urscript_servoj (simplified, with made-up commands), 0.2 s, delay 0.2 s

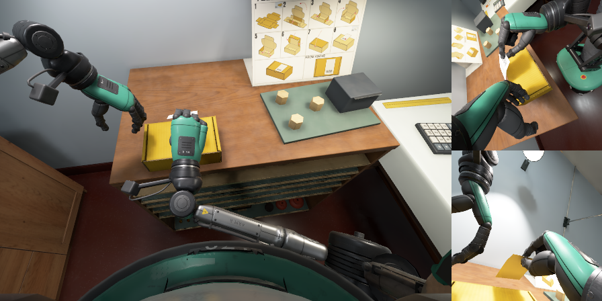R joints 18 8 -72 102 -82 -71 98, 428 111 989, 89 17 -43, 45 -18 87, 0, tips 16 45 123, 18 54 125, 6 45 63, -10 43 56, -22 42 51. L joints 61 69 -62 110 90 -78 -40, 414 272 967, -8 33 -94, -22 92 33, 51, tips 15 -14 124, 21 -80 125, 4 -80 125, -12 -80 122, -27 -83 109. Torso joints 315. Base. Head 0 54. Camera 97 0 1357, 53 0 -85, 0 -100 0
right: servoj([0.3128, 0.1311, -1.2550, 1.7746, -1.4296, -1.2383, 1.7101])
right: rq_move(255)
right: set_thumb([0.016, 0.045, 0.123])
right: set_index([0.018, 0.054, 0.125])
right: set_middle([0.006, 0.045, 0.063])
right: set_ring([-0.010, 0.043, 0.056])
right: set_little([-0.022, 0.042, 0.051])
left: servoj([1.0698, 1.2059, -1.0763, 1.9139, 1.5715, -1.3655, -0.6950])
left: rq_move(119)
left: set_thumb([0.015, -0.014, 0.124])
left: set_index([0.021, -0.080, 0.125])
left: set_middle([0.004, -0.080, 0.125])
left: set_ring([-0.012, -0.080, 0.122])
left: set_little([-0.027, -0.083, 0.109])
set_torso([0.315])
set_base([0.000, 0.000, 0.0000])
set_head([0.0001, 0.9494])

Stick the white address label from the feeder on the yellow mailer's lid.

right: servoj([0.2921, 0.1300, -1.2649, 1.7446, -1.4564, -1.2579, 1.7787])
right: set_thumb([0.023, 0.062, 0.115])
right: set_index([0.020, 0.034, 0.115])
right: set_little([-0.021, 0.042, 0.052])
left: set_thumb([0.015, -0.013, 0.125])
set_base([0.000, 0.000, -0.0002])
